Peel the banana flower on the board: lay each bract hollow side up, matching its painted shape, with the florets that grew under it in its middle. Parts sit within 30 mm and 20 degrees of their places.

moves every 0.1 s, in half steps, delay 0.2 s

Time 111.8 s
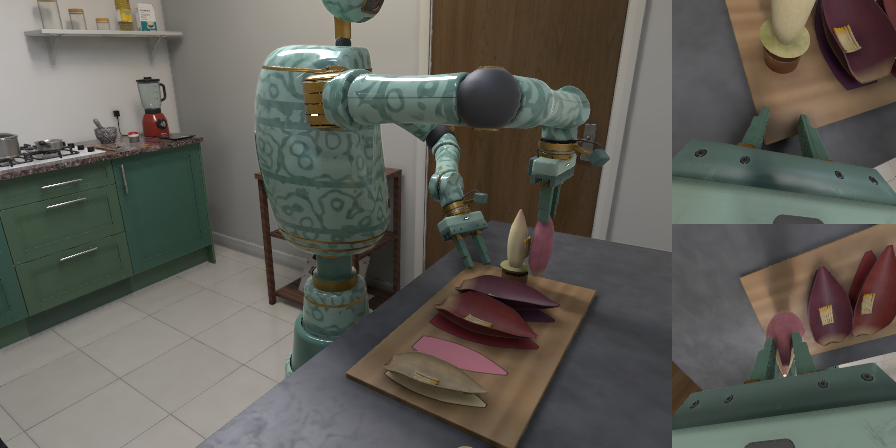C520 R606582476498600503430501429024e554516427 L584623510527576441409501459040e578560611

R484456439505498507500
R457466438505498507500
R432480445505498507500
R411492452505498507500
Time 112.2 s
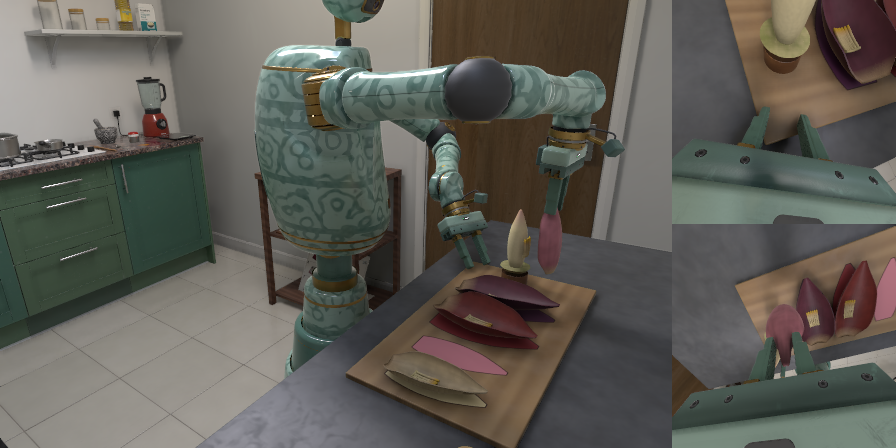C520 R601574464495600506431501428024e546512420 L584623510527576441409501459040e578560611

R400500457506496508500
R396502459506496508500
R395502457506498508500
R395502457506498508500
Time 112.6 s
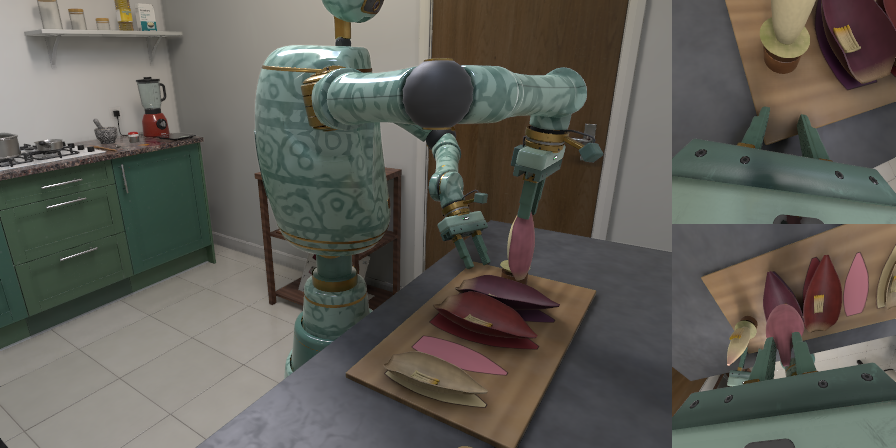C520 R581573454490599511432501426024e527513409 L584623510527576441409501459040e578560611

R398502458506496508500
R396502459504496509500
R395504457504498509500
R399510460506498508500
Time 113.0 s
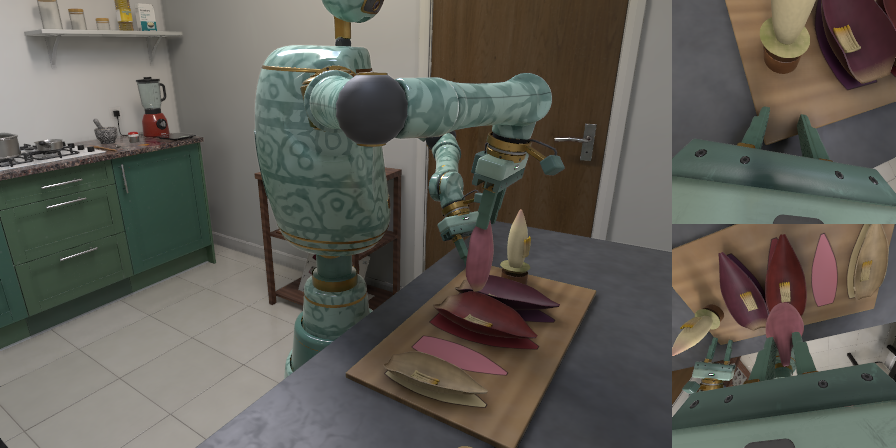C520 R558573445485598515434501425024e504517402 L584623510527576441409501459040e578560611

R403518464506496508500
R415538476506496508500
R430560485507498510500
R458574484508498512500
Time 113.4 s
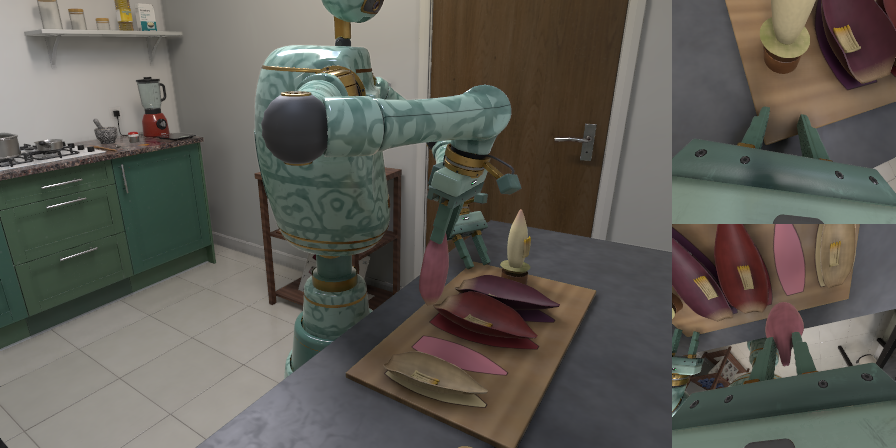C520 R537578437479596519435501424024e481521404 L584623510527576441409501459040e579560611

R488576477509498511500
R524568465510498513500 L498508501
R551556453510500513500
R563550450508500512500
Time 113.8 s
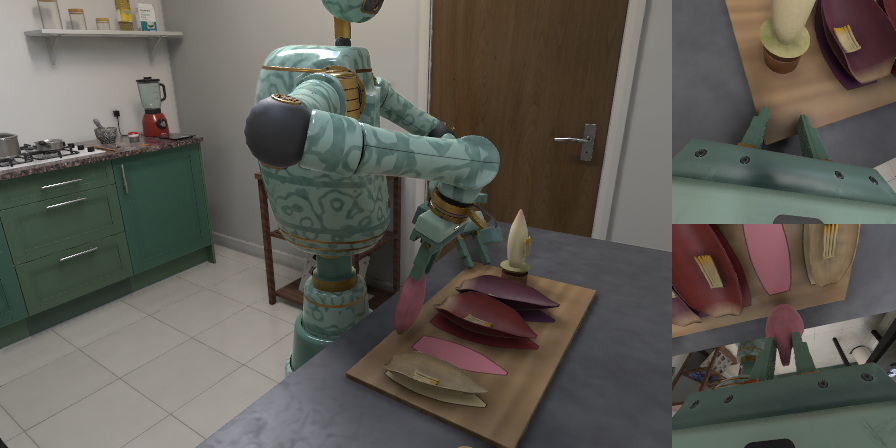C520 R534594432470592526436501423024e484522403 L584623510527576441409501459040e579560611

R563548450506500508500e594494495
R555548456504500505500e587496503
R547548462503500501500e578502507
R536548473501500502500e561510510
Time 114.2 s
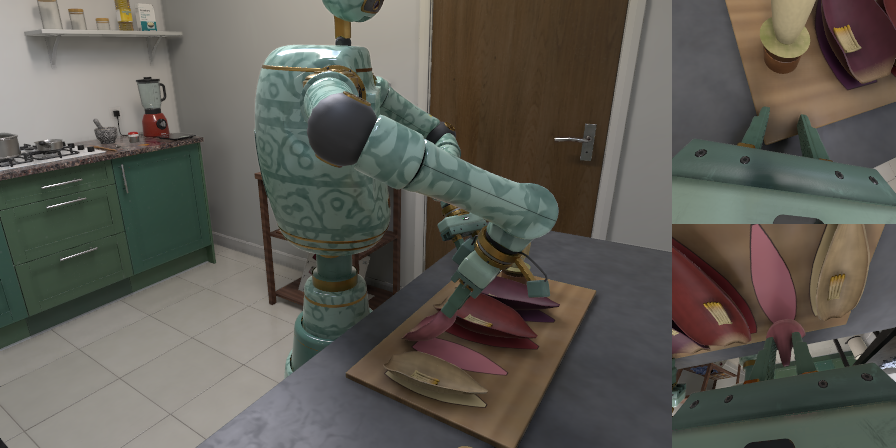C520 R547605421463588531436500423024e505521403 L584623510527576441409501459040e578560611

R530542478
R520532487500500500500
R512518492
R505508496
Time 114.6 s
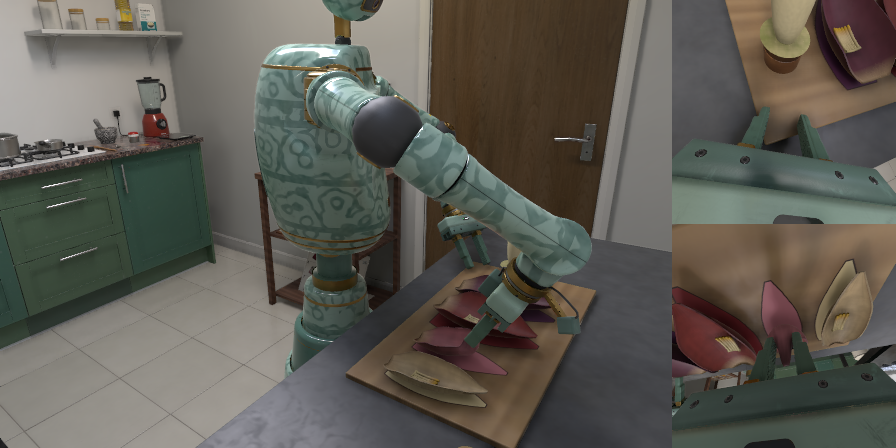C520 R553614416462587532436500423024e516524405 L584623510527576441409501459040e578560611

hold
hold
hold
R500500500500500500540
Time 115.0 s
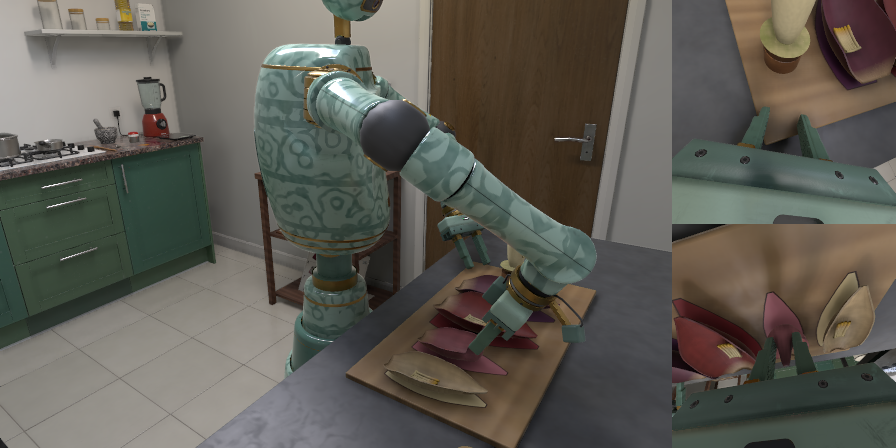C520 R553615416462587531436500423024e517525405 L584623510527576441409501459040e578560611

R500500500500500500540
R500500500501500502539
hold
hold
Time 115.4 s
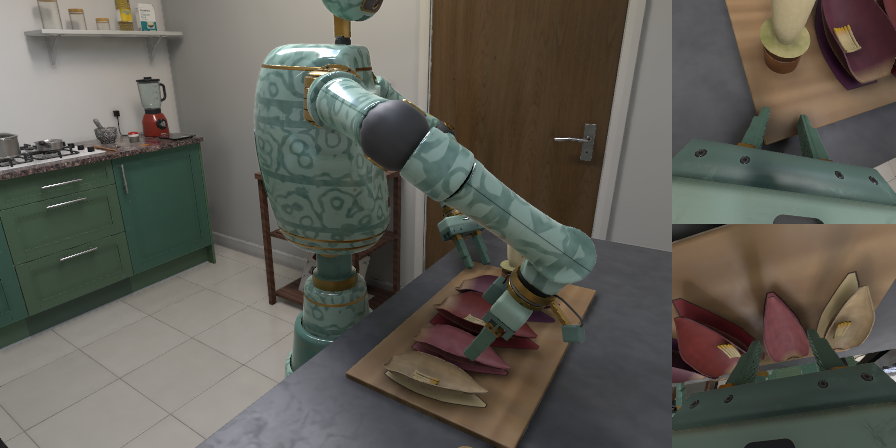C520 R553615416462587532436500423080e518525405 L584623510527576441409501459040e578560611

hold
R500490500499500498500
R502476499498500496500
R504456498496500495500
